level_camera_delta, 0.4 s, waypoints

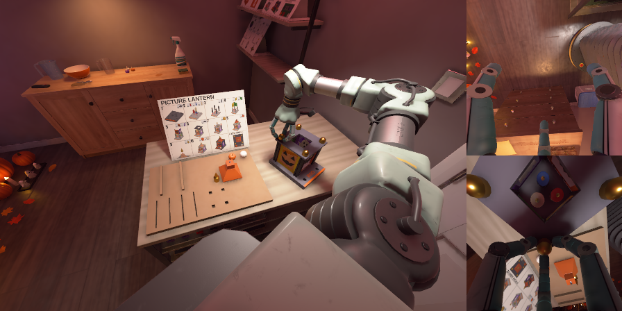R 213 466 574, 0 100 0, -58 0 -81, 29, tips 0 -22 146, 20 12 147, -19 11 146. L -567 373 -187, 0 100 0, 76 0 64, 142, tips 0 82 147, 71 -41 147, -71 -41 147. Base. Head -40 46. Camera 649, 0 72 70, 100 0 0

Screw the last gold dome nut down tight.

R501500500500373500501t500499500i500500500m499501500 L499500500500500500500 B500500500 E504500
